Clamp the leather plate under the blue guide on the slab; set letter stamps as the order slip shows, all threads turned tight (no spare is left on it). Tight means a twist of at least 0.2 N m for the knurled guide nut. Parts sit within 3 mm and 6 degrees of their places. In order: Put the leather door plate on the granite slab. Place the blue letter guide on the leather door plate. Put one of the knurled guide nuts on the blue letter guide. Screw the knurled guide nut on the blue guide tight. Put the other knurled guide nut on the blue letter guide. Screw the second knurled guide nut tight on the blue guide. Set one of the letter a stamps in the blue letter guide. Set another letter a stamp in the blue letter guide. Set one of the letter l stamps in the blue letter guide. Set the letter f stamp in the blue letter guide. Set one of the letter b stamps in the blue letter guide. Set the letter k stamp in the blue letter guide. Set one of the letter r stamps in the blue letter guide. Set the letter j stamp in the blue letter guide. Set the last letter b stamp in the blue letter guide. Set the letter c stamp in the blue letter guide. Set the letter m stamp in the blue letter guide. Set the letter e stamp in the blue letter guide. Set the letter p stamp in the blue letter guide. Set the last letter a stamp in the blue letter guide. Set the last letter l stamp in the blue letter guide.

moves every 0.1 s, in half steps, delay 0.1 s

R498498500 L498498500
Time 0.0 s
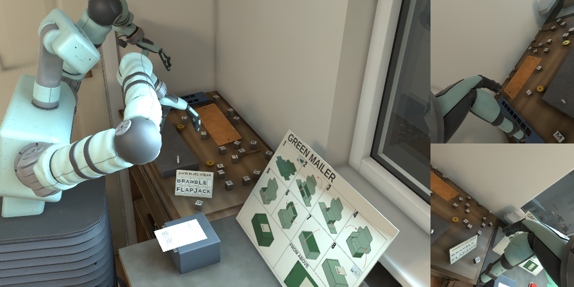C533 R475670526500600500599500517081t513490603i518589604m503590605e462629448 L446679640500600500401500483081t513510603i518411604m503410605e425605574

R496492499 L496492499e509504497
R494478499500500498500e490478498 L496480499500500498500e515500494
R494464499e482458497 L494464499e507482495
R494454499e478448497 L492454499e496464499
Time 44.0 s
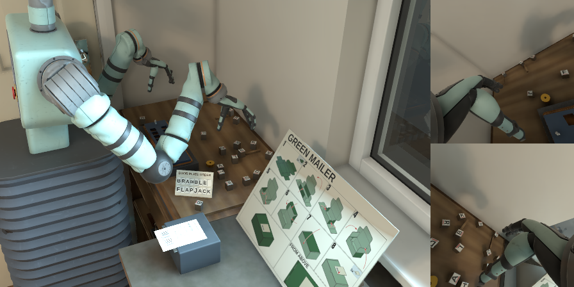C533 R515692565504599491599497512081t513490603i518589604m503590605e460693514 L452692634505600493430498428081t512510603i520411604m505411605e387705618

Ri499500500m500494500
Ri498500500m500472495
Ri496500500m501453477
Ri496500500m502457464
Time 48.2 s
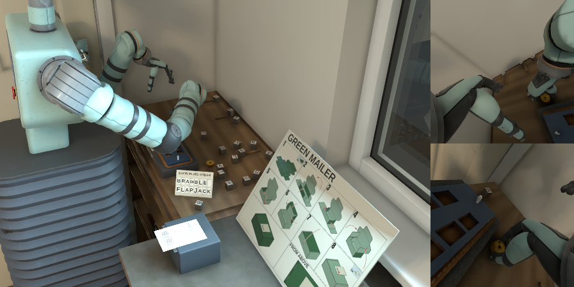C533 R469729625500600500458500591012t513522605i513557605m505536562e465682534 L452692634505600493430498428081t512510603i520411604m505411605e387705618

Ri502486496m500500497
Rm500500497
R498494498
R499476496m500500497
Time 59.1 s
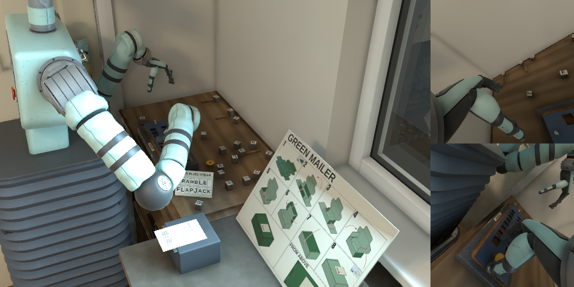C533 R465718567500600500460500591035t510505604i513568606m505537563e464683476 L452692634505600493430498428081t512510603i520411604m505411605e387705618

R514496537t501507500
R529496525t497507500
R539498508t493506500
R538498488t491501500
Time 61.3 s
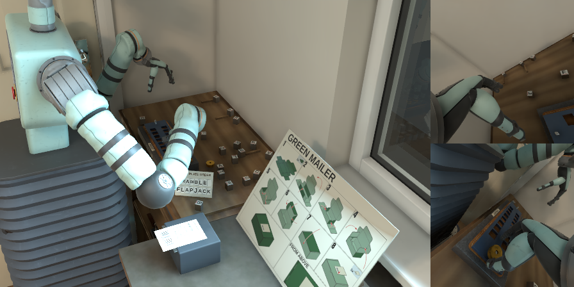C533 R470718566500600500460500591030t513510605i513568606m505537563e465682476 L452692634505600493430498428081t512510603i520411604m505411605e387705618

R465498507
R467498519t501504500
R477498533t502506500
R496496540t500508500
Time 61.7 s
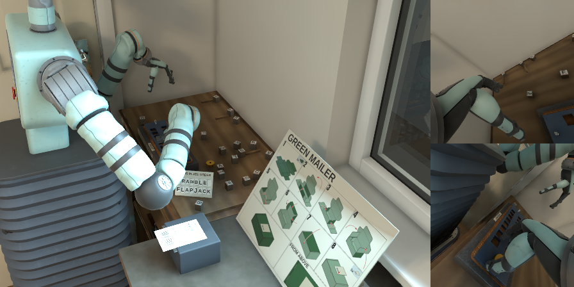C533 R465718567500600500460500592033t513506605i513568606m505537563e464683477 L452692634505600493430498428081t512510603i520411604m505411605e387705618

R518496537t498508500
R533498521t495505499
R538500500t494501499
R530498478e498496486
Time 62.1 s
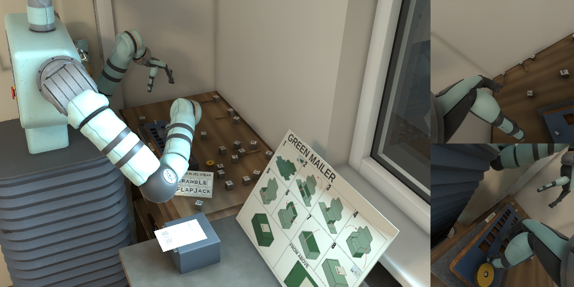C533 R467718574499600499460500592024t515516604i513568606m505537563e467683483 L452692634505600493430498428081t512510603i520411604m505411605e387705618

R515496466t498496500
R496496463t501495501
R479498466t502495501
R466498483t504496501
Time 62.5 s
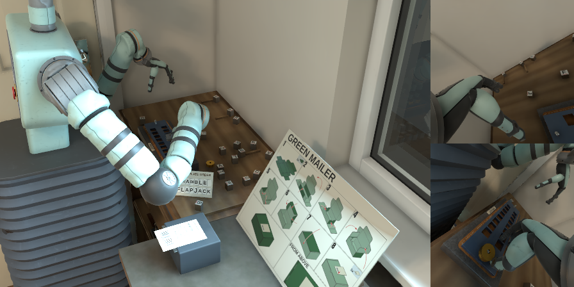C533 R472718568500600500460500591026t509514604i513568606m505537563e466682478 L452692634505600493430498428081t512510603i520411604m505411605e387705618

R458498499t506498501
R464496521t505501500
R478496535t504504500
R498498538t501505500
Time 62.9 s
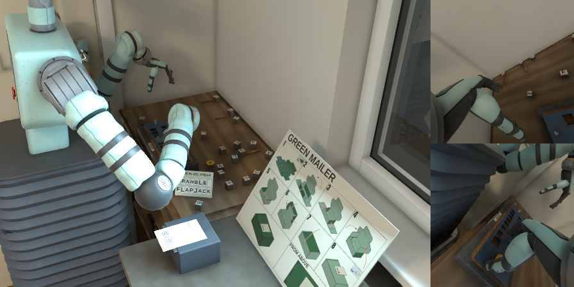C533 R465718567500600500460500591033t514507605i513568606m505537563e464683477 L452692634505600493430498428081t512510603i520411604m505411605e387705618

R517498535t499505500
R531498519t495504500
R538498500t493501500
R534498479t492498500e500496488
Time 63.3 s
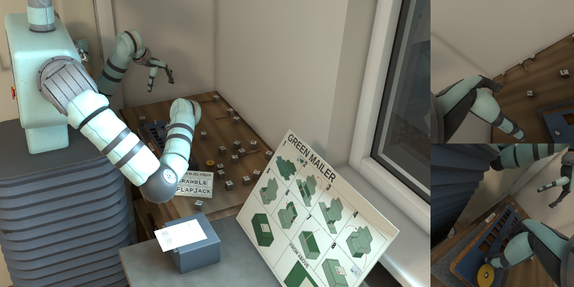C533 R467718574499600499460500592025t519515605i513568606m505537563e467684483 L452692634505600493430498428081t512510603i520411604m505411605e387705618

R520498465t494494500
R498500459t497493500
R481498465t499493500
R483496479t502495500
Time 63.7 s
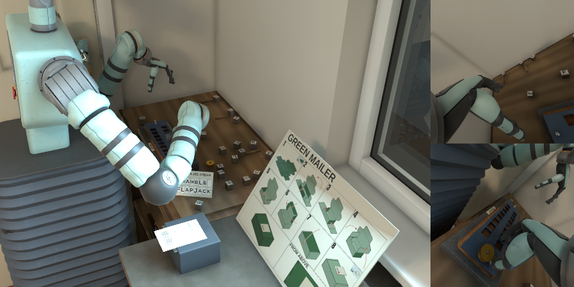C533 R472718569500600500460500591026t508514604i513568606m505537563e466682479 L452692634505600493430498428081t512510603i520411604m505411605e387705618

Rt504497500
R498498500500500500500t503499500
Rt502502500
hold
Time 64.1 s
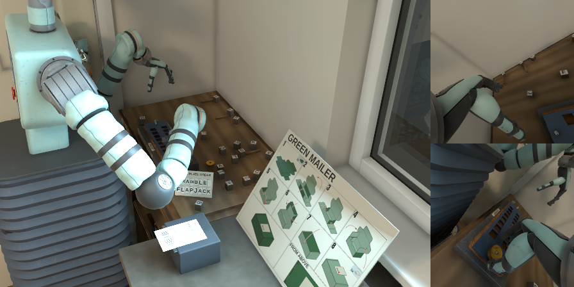C533 R470718566500600500460500591031t511508604i513568606m505537563e464682476 L452692634505600493430498428081t512510603i520411604m505411605e387705618

Rt501502500
Rt501502500
hold
R494498501
R479498503
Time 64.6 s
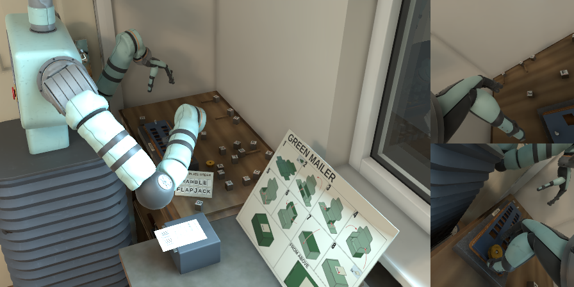C533 R470718566500600500460500591030t512510604i513568606m505537563e464682476 L452692634505600493430498428081t512510603i520411604m505411605e387705618

R467498507
R466496521t502504501
R476496535t502506501
R498496540t500507500
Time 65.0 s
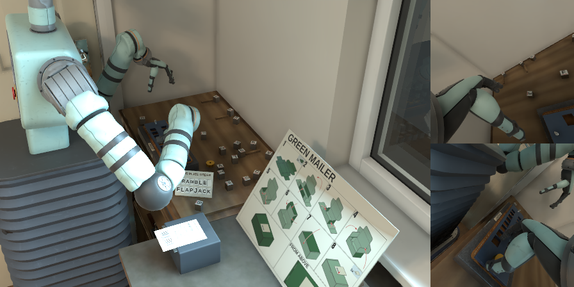C533 R465718567500600500460500591033t514507604i513568606m505537563e464683477 L452692634505600493430498428081t512510603i520411604m505411605e387705618

R517498535
R531498519t495503500
R538498500t494500500
R531498481
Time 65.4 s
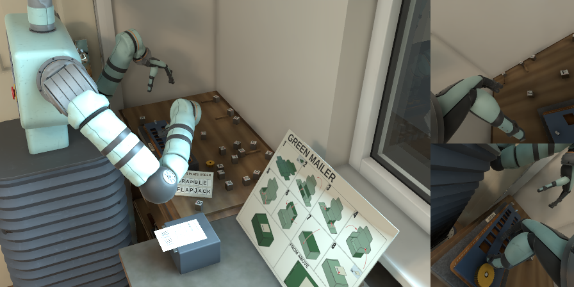C533 R467718574499600500460500591024t516516605i513568606m505537563e466684483 L452692634505600493430498428081t512510603i520411604m505411605e387705618

R517498466t496495500e492494474
R498498461t499495500e485498467
R481496467t501495500e483498467
R483496481
